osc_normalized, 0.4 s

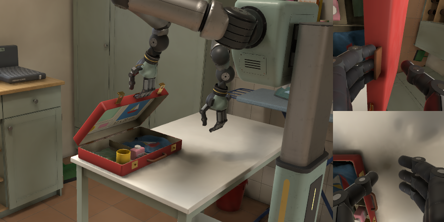R 310 -47 149, 21 1 -98, -98 -4 -21, 30, tips 0 -25 145, 23 23 147, 0 23 147, -23 23 147. L 538 171 287, 44 3 -90, 90 5 44, 38, tips 0 28 145, 23 -27 146, 0 -27 146, -23 -27 147. Base. Camera -545 1283 662, 61 -74 -28, -76 -65 6

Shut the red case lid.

[0.000, 0.000, 0.000, 0.000, 0.000, 0.000, 0.52, 0.000, 0.000, 0.000, 0.000, 0.000, 0.000, 0.000, 0.000, 0.000, 0.000, 0.000, 0.000, -0.195, -0.009, -0.181, 0.004, -0.044, 0.000, 0.39, 0.000, 0.000, 0.000, 0.000, 0.000, 0.000, 0.000, 0.000, 0.000, 0.000, 0.000, 0.000, 0.000, 0.000, 0.000]
